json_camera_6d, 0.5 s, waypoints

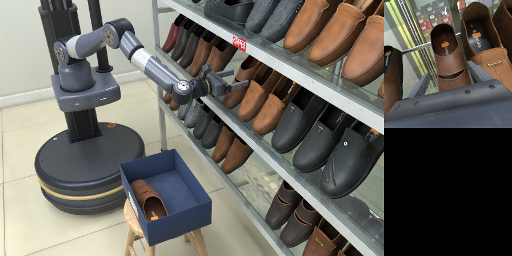R 169 -185 1309, 91 -27 32, 41 49 -77, 95. Camera 1389, -2 -84 -54
{"arm": {"position": [0.169, -0.185, 1.309], "rotation": [-0.052, -0.827, -0.560, 0.413, 0.493, -0.766], "gripper": 0.095}}

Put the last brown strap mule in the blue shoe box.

{"arm": {"position": [0.202, -0.196, 1.320], "rotation": [-0.057, -0.825, -0.562, 0.412, 0.493, -0.766], "gripper": 0.095}}
